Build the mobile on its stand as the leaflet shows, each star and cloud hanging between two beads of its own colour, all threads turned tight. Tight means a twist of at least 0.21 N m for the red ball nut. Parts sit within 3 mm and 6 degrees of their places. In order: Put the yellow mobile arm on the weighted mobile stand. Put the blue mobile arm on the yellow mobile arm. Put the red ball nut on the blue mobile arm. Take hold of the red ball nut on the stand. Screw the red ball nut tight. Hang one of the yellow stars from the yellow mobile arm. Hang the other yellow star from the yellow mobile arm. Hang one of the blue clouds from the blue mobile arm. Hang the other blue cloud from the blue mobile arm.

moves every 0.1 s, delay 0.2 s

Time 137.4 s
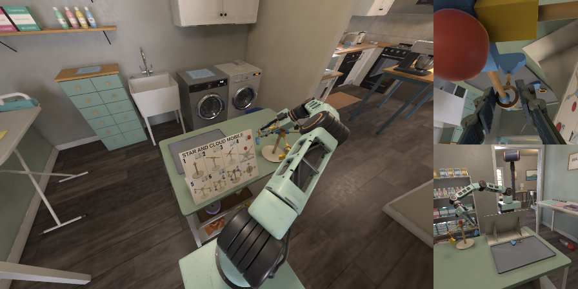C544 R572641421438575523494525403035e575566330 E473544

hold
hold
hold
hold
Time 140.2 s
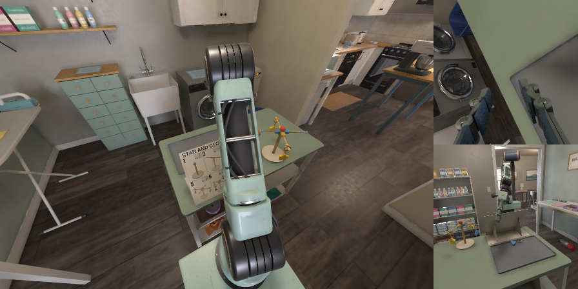C544 R507618446527580553518550415045e497525329 E473544

R460501471490507478500
R461502466487507478500
R461512460485508479500
R461523455483509480500
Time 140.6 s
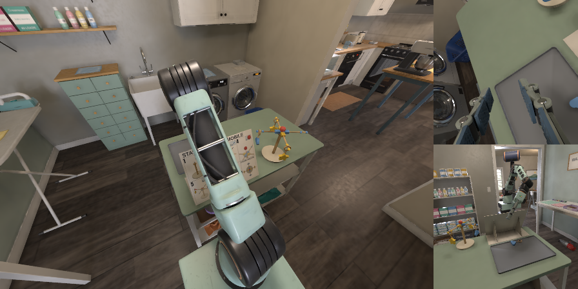C544 R490617435555574538522531407045e476535330 E473544

R463538452483508484500
R465551449486507488500
R474556456491504493500
R482558468496502497500
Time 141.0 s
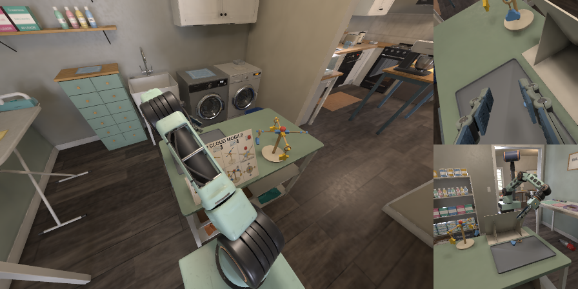C544 R472632415574565514515504401045e461556333 E473544

R492558483
R497558493
R500555499
R500548500
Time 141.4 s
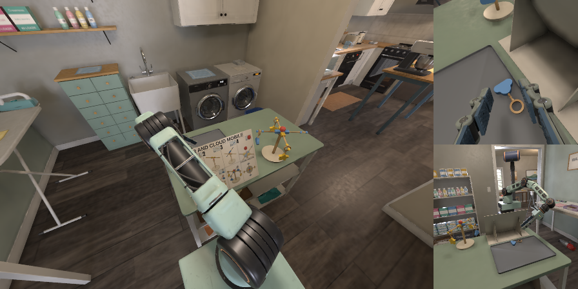C544 R467657406577563511513500401045e455570334 E473544

R500534500
R500519500
R500508500
hold
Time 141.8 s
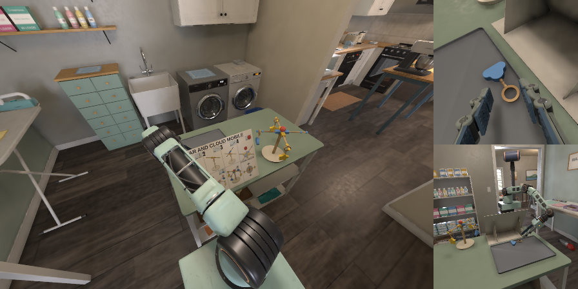C544 R467672406577564510513500401045e454581336 E473544

hold
hold
hold
R503506501
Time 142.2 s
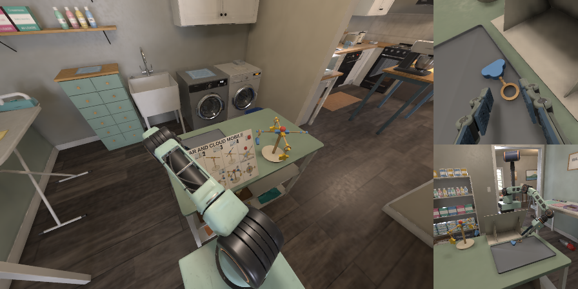C544 R467673406576564511514500401045e454581336 E473544

R507512501499500500500
R511517502
R512518502500499500500
R511516502500499500500
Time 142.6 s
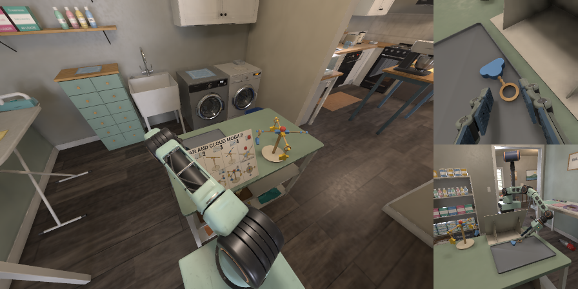C544 R470677407576564510514499401045e455584337 E473544

R509513501
R507510501
R504506501
hold
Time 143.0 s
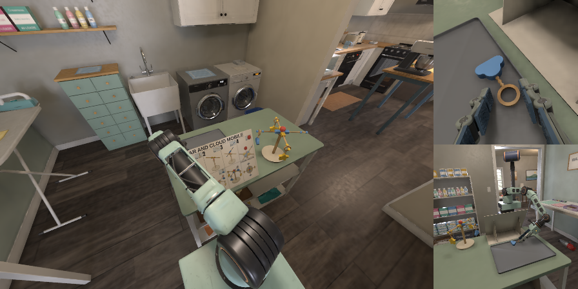C544 R474683407576564510514499401045e456586338 E473544

hold
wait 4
R500500499
hold
R499500500
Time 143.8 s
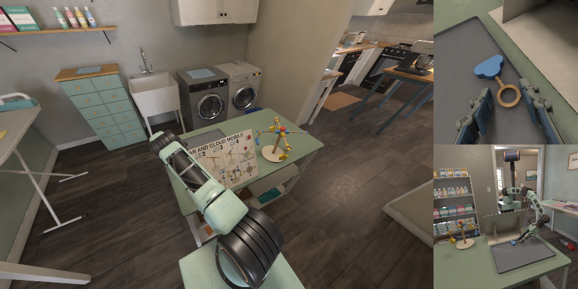C544 R474684407576564511514499401045e456587338 E473544

hold
R500500500500500500476
hold
hold
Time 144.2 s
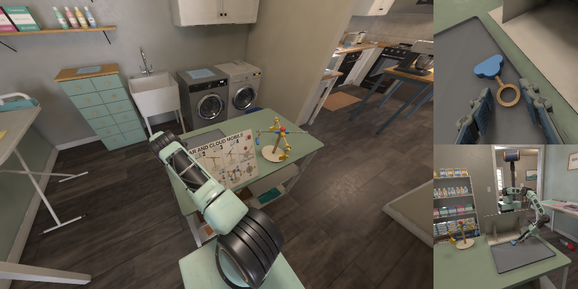C544 R474684407576564511514499401045e456587338 E473544

hold
hold
hold
hold
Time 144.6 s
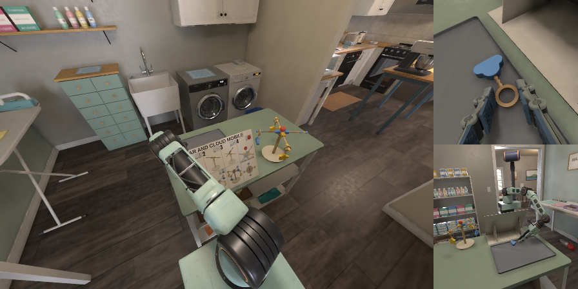C544 R474684407576564511514499401035e456586338 E473544

R500495500
R500488500
R500470501
R503454503
R512441510
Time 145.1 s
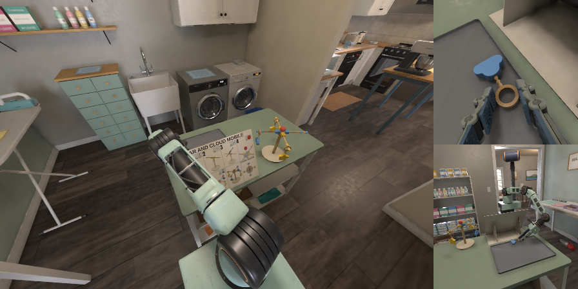C544 R474680407576564511515499401035e456584338 E473544

R524437518500501500500
R537435529502503500500
R548435535506506501500
R552435537514512504500
